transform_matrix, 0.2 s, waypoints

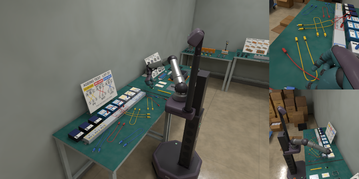R 453 -198 134, -49 5 -87, 8 100 1, 12, tips 15 28 124, 15 66 126, 6 43 74, -10 40 66, -21 39 60. Base. Camera -326 1411 1040, 47 -75 -47, -85 -53 0
matrix: -0.870 0.084 -0.486 0.453 0.070 0.996 0.048 -0.198 0.488 0.008 -0.873 0.134; gripper: 0.012; thumb: 0.015 0.028 0.124; index: 0.015 0.066 0.126; middle: 0.006 0.043 0.074; ring: -0.010 0.040 0.066; little: -0.021 0.039 0.060
base: 0.000 0.000 0.000

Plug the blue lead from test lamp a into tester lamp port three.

matrix: -0.798 -0.080 -0.597 0.444 -0.066 0.997 -0.046 -0.210 0.599 0.003 -0.801 0.076; index: 0.015 0.067 0.125
